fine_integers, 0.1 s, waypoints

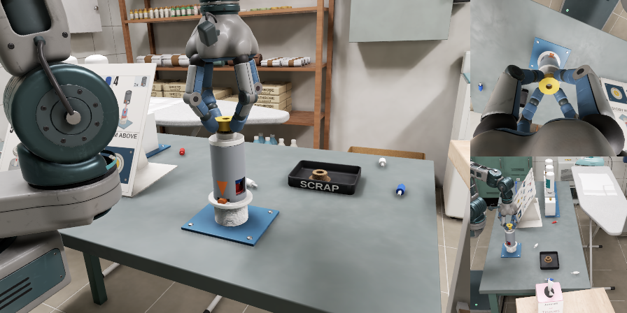R 391 -225 191, 0 0 -100, 41 91 0, 33, tips 0 -25 157, 27 0 158, 0 27 157, -26 0 157. Base. Camera -99 -521 328, 82 47 -33, 48 -87 -5
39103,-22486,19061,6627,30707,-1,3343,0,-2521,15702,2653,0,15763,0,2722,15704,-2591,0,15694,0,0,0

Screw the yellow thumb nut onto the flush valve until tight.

39155,-22414,19053,20146,24104,33,1904,0,-1011,14999,284,0,14566,0,470,14607,-488,0,14612,88,1,4
